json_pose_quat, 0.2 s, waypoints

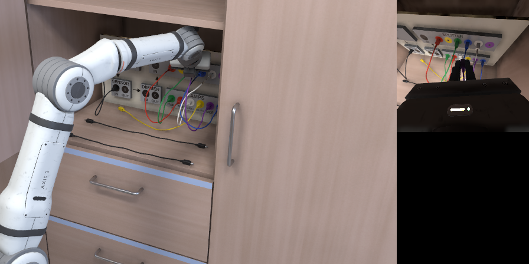R 731 -136 216, 78 21 -59, 26 -97 -1, 11. Base. Camera -530 -619 655, 85 31 -43, 36 -93 5
{"arm": {"position": [0.731, -0.136, 0.216], "rotation": [0.063, -0.885, -0.115, -0.447], "gripper": 0.011}, "base": [0.000, 0.000, 0.000]}

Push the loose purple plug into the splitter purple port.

{"arm": {"position": [0.755, -0.175, 0.204], "rotation": [0.024, -0.903, -0.046, -0.425], "gripper": 0.000}}
